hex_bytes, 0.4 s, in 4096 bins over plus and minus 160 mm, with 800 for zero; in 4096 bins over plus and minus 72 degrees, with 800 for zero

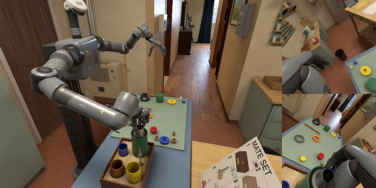R -26 454 551, 0 100 4, 45 -3 89, 31, tips 16 22 123, 26 69 125, 6 69 124, -13 42 57. L 115 287 1219, 0 100 0, -99 0 11, 96, tips 17 13 122, 29 -106 123, 6 -107 125, -18 -107 121. Base. Camera 663, -2 46 89, 100 4 0

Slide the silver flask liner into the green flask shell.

8107FC8E6800800800D47800800800800800800800800800800800800800800800800800800000800800800800800800800800800800800800800800800
